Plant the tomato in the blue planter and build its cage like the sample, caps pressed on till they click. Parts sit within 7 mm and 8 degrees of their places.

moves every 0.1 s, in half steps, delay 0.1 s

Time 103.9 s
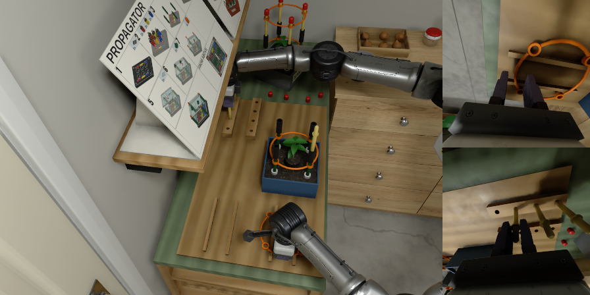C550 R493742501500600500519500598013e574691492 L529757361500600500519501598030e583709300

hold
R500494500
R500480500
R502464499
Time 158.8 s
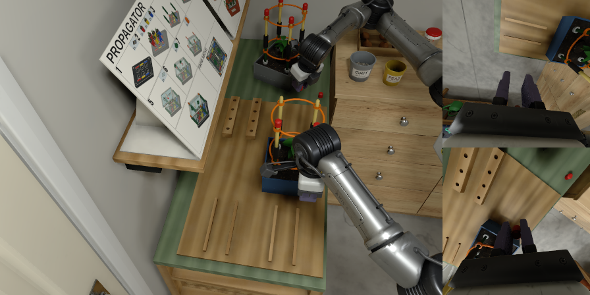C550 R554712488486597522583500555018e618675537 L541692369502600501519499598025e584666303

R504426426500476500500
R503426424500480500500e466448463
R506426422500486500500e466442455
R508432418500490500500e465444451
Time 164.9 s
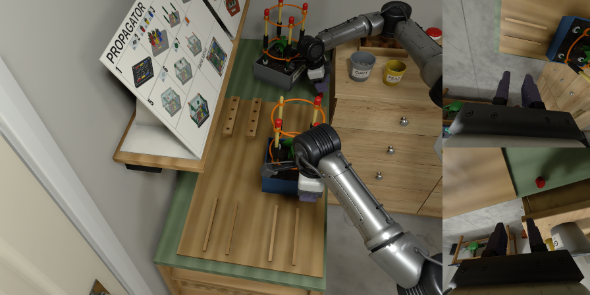C550 R584743519539592492527497596038e643693547 L541692369502600501519499598025e584666303

R521566565494492487500
R516552549496492491500
R509534532498494494500
R503516515
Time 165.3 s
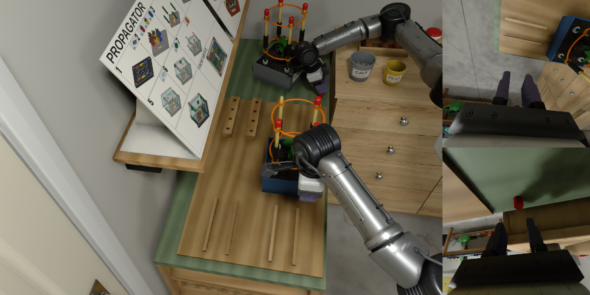C550 R589757533549587490519500598038e644695547 L541692369502600501519499598025e584666303

hold
R500500500
hold
R500504500
R501518497
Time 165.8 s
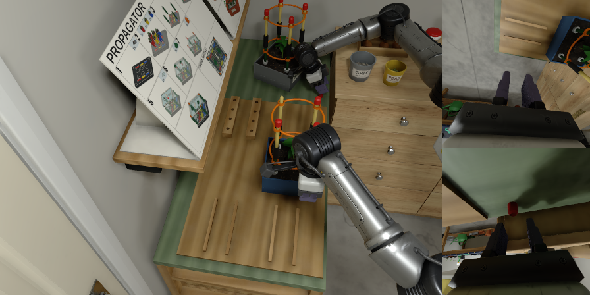C550 R589759534549586491519500598038e644695547 L541692369502600501519499598025e584666303

R501532497498502501500
R501538497
R500536500
R500522500
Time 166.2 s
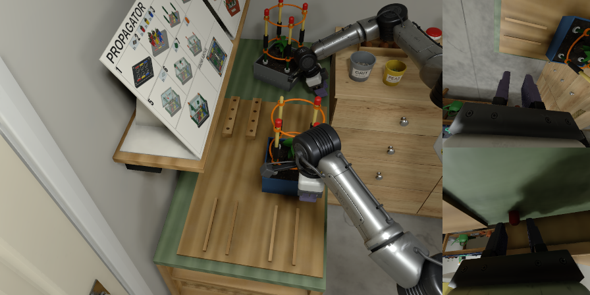C550 R589766533549587490520500598038e642696547 L541692369502600501519499598025e584666303

hold
hold
R500500500500500500462
hold
hold
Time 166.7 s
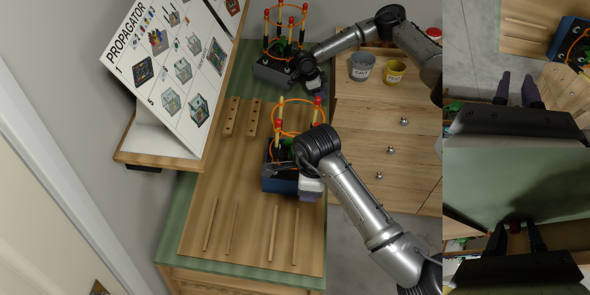C550 R589767534549587490520500598038e641696546 L541692369502600501519499598025e584666303

hold
hold
hold
R499496498
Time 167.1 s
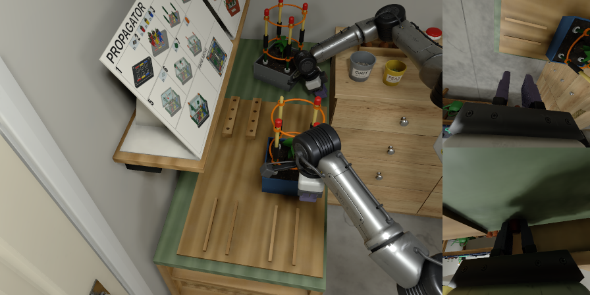C550 R589768533549587490520500598018e641696546 L541692369502600501519499598025e584666303

R497484495500502500500
R492468488500506500500
R479448471500512500500
R465430451500516500500
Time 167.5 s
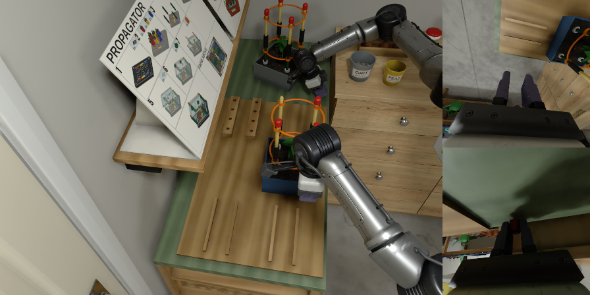C550 R588764532549587489522500598018e642695547 L541692369502600501519499598025e584666303

R457422438500518500500
R454424434500518500500
R453424433500520500500
R452426431499520498500
